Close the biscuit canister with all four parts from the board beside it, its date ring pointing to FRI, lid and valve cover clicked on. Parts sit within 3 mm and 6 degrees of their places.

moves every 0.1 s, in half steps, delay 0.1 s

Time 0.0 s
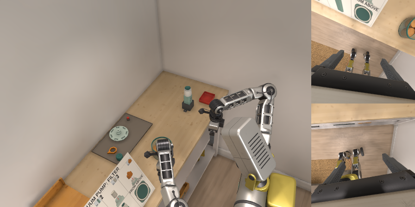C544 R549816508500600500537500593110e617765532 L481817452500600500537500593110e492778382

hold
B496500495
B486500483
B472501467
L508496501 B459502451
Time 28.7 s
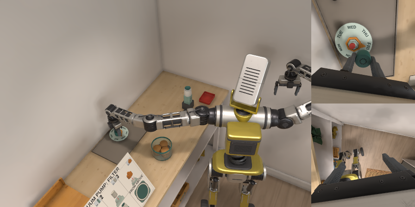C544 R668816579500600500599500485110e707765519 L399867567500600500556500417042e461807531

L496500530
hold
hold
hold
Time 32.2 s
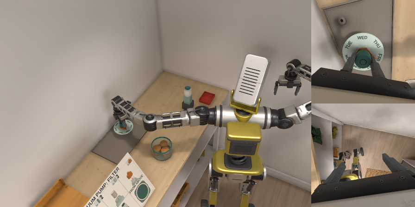C544 R668816579500600500599500485110e707765519 L412859579499600500556500417042e462806525

L594466521
L599478520
L601486521
L602494523501502496500e502504486
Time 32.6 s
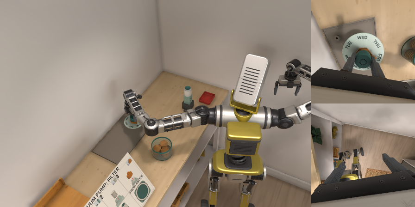C544 R668816579500600500599500485110e707765519 L433852583499600500556501417042e464805518

L602500523e503508492
L603502521499502497500e498506499
L601502521e497502508
L592504520e496500511
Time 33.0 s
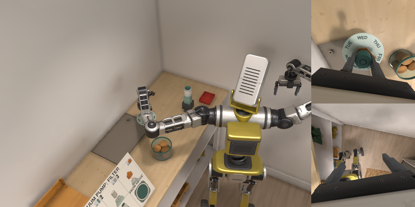C544 R668816579500600500599500485110e707765519 L451852587499600500555501417042e464806516

L578504518501502498500e495500515
L557502513
L537500508
L518500504
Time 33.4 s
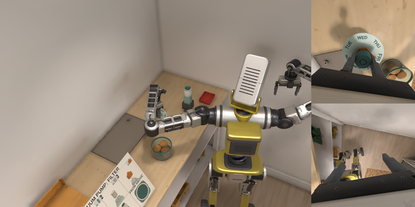C544 R668816579500600500599500485110e707765519 L468852591500600500554500416042e463806519

hold
hold
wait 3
L499498502
hold
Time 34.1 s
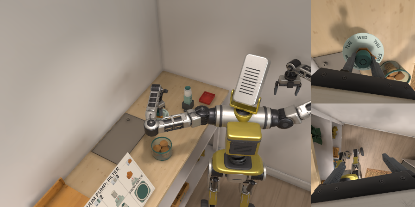C544 R668816579500600500599500485110e707765519 L470852591500600500554500416042e463806520

hold
hold
B495500504
B483500515
B467499530
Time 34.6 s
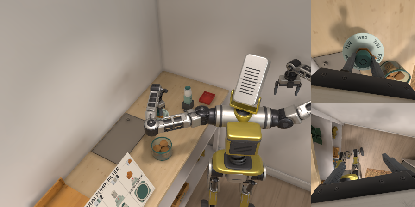C544 R668816579500600500599500486110e707765518 L470852591500600500555500416042e463806519

R497498495 L498498493 B455498541
L498498493 B452498543
B458499538
B471499526
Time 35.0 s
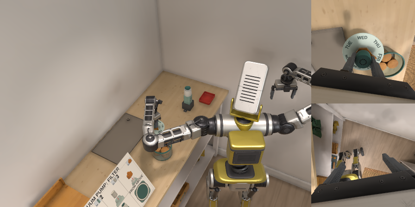C544 R659816570500600500600500496110e705764514 L461852560500600500563500423042e462806488

hold
R503502503 L502500507
R503502505
hold
